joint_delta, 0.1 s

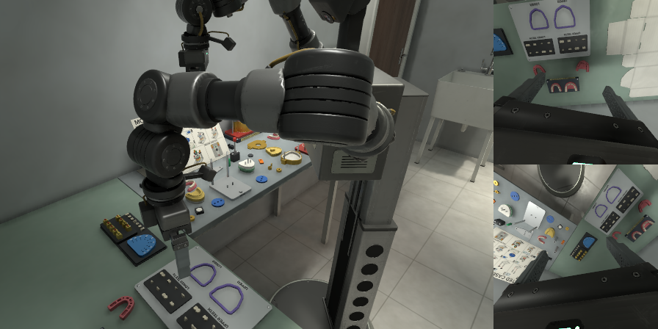R joints 154 -15 -131 81 -29 68 -157, 452 73 499, 0 0 -100, 0 100 0, 110. L joints 139 53 -139 104 -77 25 158, 473 459 325, 0 0 -100, -43 90 0, 110. Torso joints 834. Base. Camera 347 896 755, -2 -87 -50, -100 2 0

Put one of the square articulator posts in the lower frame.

R500500501501500499501500 L500501500500500500500500 B500500431
